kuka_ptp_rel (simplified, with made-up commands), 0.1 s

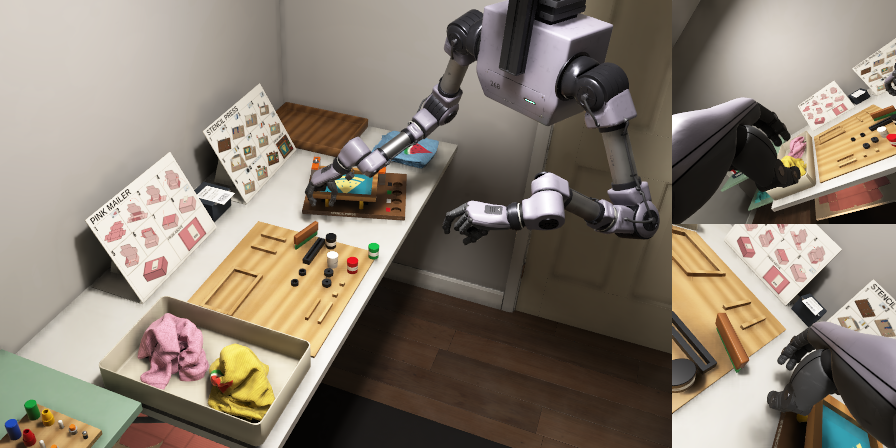R joints -17 24 87 -10 -45 60, 360 -491 104, 2 0 -100, 74 -67 1, 41, tips 15 18 124, 23 74 126, 5 75 125, -11 40 66, -27 38 59. L joints -9 30 136 63 -57 -25, 434 181 411, 35 -41 -84, -54 65 -54, 40, tips 15 -19 124, 23 -74 126, 5 -74 125, -11 -40 66, -27 -38 59. Torso joints 763. Base. Camera 1511 1119 1450, -49 -65 -59, -80 60 1

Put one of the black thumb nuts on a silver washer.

R: PTP_REL {A1 2.02, A2 -3.32, A3 -0.14, A4 -1.36, A5 -0.57, A6 -4.09}
R: GRIP(41.7)
R: SET_thumb({thumb_x 0.0, thumb_y 2.6, thumb_z 0.0})
R: SET_index({index_x -0.1, index_y 1.3, index_z 0.0})
L: PTP_REL {A1 -0.03, A2 0.07, A3 0.02, A4 0.02, A5 0.05, A6 0.03}
L: GRIP(40.0)
